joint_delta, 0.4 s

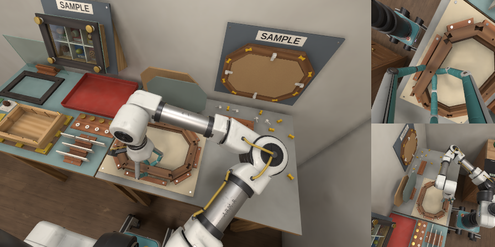R joints 116 34 -79 122 -71 100 -89, 385 -46 912, -1 -1 -100, 100 0 -1, 21, tips 0 -28 199, 8 9 196, -7 9 196. Torso joints 171. Base. Camera 186 -238 1583, 53 13 -84, 25 -97 1

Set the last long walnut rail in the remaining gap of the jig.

R493485496497489490509485t500531490i502479496m497479496 B500500500
